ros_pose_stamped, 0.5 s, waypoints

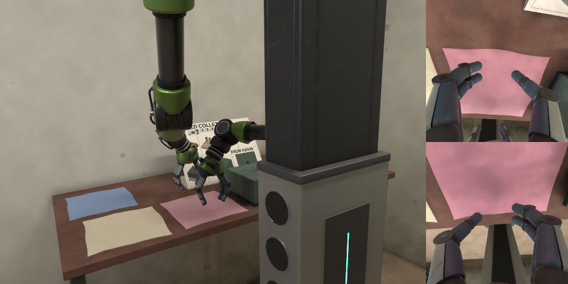R 364 -8 66, -1 0 -100, -1 -100 0, 51, tips 0 -35 145, 12 34 147, -12 34 146. L 559 -11 66, -1 0 -100, 0 -100 0, 51, tips 0 34 146, 12 -34 147, -12 -34 147. Base. Camera -531 481 474, 86 -48 -20, -49 -87 -4
right_pose: {position: {x: 0.3638, y: -0.0084, z: 0.0662}, orientation: {x: 1.000, y: -0.003, z: -0.003, w: 0.002}}
right_gripper: {position: 0.0514}
right_thumb: {thumb_x: 0.0000, thumb_y: -0.0348, thumb_z: 0.1450}
right_index: {index_x: 0.0115, index_y: 0.0337, index_z: 0.1469}
right_middle: {middle_x: -0.0115, middle_y: 0.0335, middle_z: 0.1462}
left_pose: {position: {x: 0.5590, y: -0.0108, z: 0.0657}, orientation: {x: 1.000, y: 0.000, z: -0.003, w: 0.001}}
left_gripper: {position: 0.0507}
left_thumb: {thumb_x: 0.0000, thumb_y: 0.0343, thumb_z: 0.1458}
left_index: {index_x: 0.0115, index_y: -0.0335, index_z: 0.1466}
left_middle: {middle_x: -0.0115, middle_y: -0.0335, middle_z: 0.1466}
base: {forward: 0.0000, left: 0.0000, turn_left: 0.000}

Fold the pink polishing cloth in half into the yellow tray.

right_pose: {position: {x: 0.3648, y: -0.0100, z: 0.0162}, orientation: {x: 1.000, y: -0.003, z: -0.001, w: 0.001}}
right_thumb: {thumb_x: 0.0000, thumb_y: -0.0344, thumb_z: 0.1451}
right_index: {index_x: 0.0115, index_y: 0.0336, index_z: 0.1469}
right_middle: {middle_x: -0.0115, middle_y: 0.0332, middle_z: 0.1462}
left_pose: {position: {x: 0.5604, y: -0.0115, z: 0.0178}, orientation: {x: 1.000, y: -0.005, z: -0.001, w: 0.001}}
left_gripper: {position: 0.0513}
left_thumb: {thumb_x: 0.0000, thumb_y: 0.0346, thumb_z: 0.1458}
left_index: {index_x: 0.0115, index_y: -0.0332, index_z: 0.1466}
left_middle: {middle_x: -0.0115, middle_y: -0.0332, middle_z: 0.1466}
base: {forward: 0.0000, left: -0.0001, turn_left: 0.000}
